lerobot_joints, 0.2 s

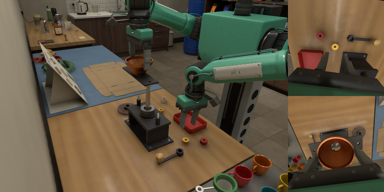R joints 111 13 -93 75 -71 97 -113, 632 -3 323, 0 0 -100, -8 -100 0, 101. L joints 108 40 -118 117 93 -67 155, 513 162 100, 5 -3 -100, 99 -15 5, 42. Torso joints 627. Base. Camera 1009 592 568, -49 -73 -48, -83 55 1
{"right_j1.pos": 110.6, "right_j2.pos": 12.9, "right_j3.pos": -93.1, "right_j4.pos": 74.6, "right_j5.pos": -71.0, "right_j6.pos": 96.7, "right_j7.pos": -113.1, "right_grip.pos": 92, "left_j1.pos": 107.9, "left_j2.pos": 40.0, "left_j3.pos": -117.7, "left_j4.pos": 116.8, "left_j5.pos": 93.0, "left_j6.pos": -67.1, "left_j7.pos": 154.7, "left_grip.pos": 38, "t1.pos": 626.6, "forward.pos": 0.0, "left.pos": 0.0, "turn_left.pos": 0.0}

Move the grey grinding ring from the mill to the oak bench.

{"right_j1.pos": 107.9, "right_j2.pos": 13.3, "right_j3.pos": -94.6, "right_j4.pos": 69.8, "right_j5.pos": -73.6, "right_j6.pos": 95.6, "right_j7.pos": -118.7, "right_grip.pos": 82, "left_j1.pos": 108.8, "left_j2.pos": 40.5, "left_j3.pos": -112.0, "left_j4.pos": 111.8, "left_j5.pos": 102.8, "left_j6.pos": -68.8, "left_j7.pos": 141.9, "left_grip.pos": 38, "t1.pos": 627.0, "forward.pos": -0.1, "left.pos": -0.2, "turn_left.pos": 0.0}
